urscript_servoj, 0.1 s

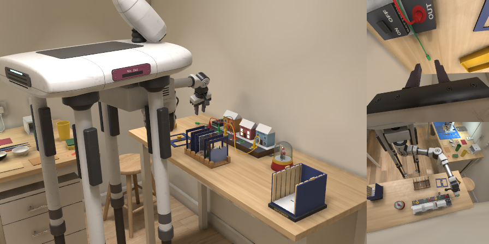R joints -66 94 95 71 108 74 91, 839 397 102, 26 35 -90, -96 21 -20, 34. Torso joints 616. Base. Camera -664 -1158 787, 63 71 -33, 74 -67 -3
servoj([-1.1506, 1.6407, 1.6497, 1.2397, 1.8779, 1.2883, 1.5885])
rq_move(176)
set_torso([0.616])
set_base([0.000, 0.000, 0.0000])

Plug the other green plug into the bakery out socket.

servoj([-1.0996, 1.6509, 1.7271, 1.1632, 1.9777, 1.2137, 1.7361])
